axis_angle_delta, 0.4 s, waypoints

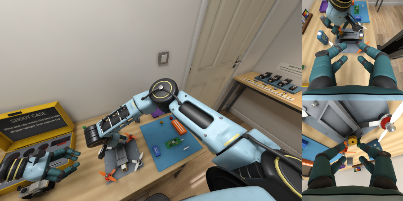R 466 16 903, 31 -27 -91, 67 74 0, 31, tips 19 -24 131, 19 24 131, -19 24 131, -19 -24 131. L 393 194 991, -1 -79 -61, -100 2 0, 26, tips 19 21 131, 19 -21 131, -19 -21 131, -19 21 131. Base. Camera 130 -32 1461, 67 -32 -67, -42 -91 0

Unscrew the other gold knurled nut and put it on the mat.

right position: 0.1 -0.1 -2.1; rotation: 0.00 0.48 -0.88 1.0; gripper: 3.2; thumb: 0.0 0.0 0.0; index: 0.0 0.0 0.0
left position: 0.0 -0.1 0.0; gripper: 2.5; thumb: 0.0 0.0 0.0; index: 0.0 0.0 0.0; middle: 0.0 0.0 0.0; ring: 0.0 0.1 0.0
base: 0.0 0.0 0.0
